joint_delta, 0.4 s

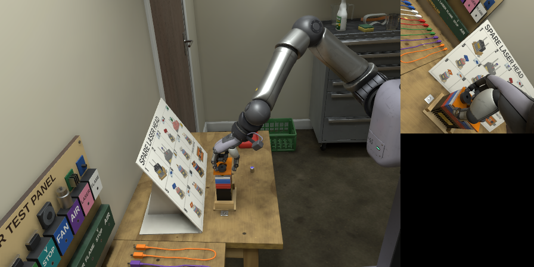R joints 138 11 35 102 -88 -41 91, 547 -28 155, 0 0 -100, 99 -14 0, 24, tips 12 15 104, 12 67 106, 5 36 62, -9 34 55. Torso joints 750. Base. Camera 586 770 734, 3 -87 -49, -100 2 -10

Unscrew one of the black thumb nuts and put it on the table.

R537510501573473497556498t500499500i501495499m500501500r500500500
